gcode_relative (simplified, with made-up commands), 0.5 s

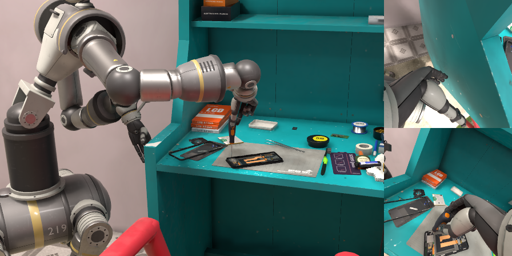R 526 -484 871, -18 18 -97, 70 72 1, 14, tips 14 24 105, 21 53 106, 6 49 105, -8 37 47, -18 35 42. L 356 -233 727, -15 -90 -41, -48 -30 83, 81, tips 13 10 103, 18 -89 104, 3 -89 105, -11 -90 102, -24 -88 86. Camera -230 -1834 1407, 39 86 -34, 90 -43 -3

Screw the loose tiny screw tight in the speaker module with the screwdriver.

T1 G91 G1 X-0.8 Y-0.3 Z-4.6 A0.1 B-0.1 C-3.7 S0.0
